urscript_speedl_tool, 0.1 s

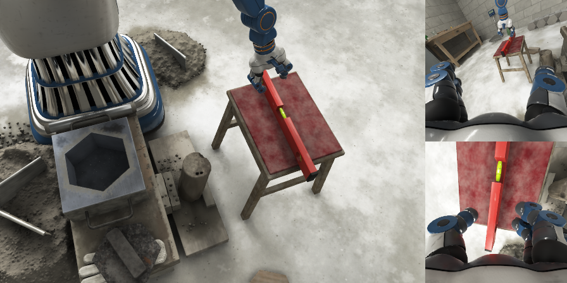R 215 869 687, 31 93 -18, -90 23 -38, 53, tips 0 -39 116, 15 37 117, -15 37 117. L -123 788 1150, 69 7 -72, -69 35 -63, 115, tips 0 72 116, 15 -71 117, -15 -71 117. Camera 1069, 4 88 47, 100 -4 0

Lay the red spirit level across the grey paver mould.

speedl(in_tool([-0.003, 0.000, 0.027, -0.11, 0.04, 0.27]), a=5) # right
rq_move(136) # right
set_thumb([0.000, 0.000, 0.000]) # right
set_index([0.000, 0.000, 0.000]) # right
set_middle([0.000, 0.000, 0.000]) # right
speedl(in_tool([0.000, 0.000, 0.000, 0.00, 0.00, 0.00]), a=5) # left
rq_move(0) # left
set_thumb([0.000, 0.000, 0.000]) # left
set_index([0.000, 0.000, 0.000]) # left
set_middle([0.000, 0.000, 0.000]) # left
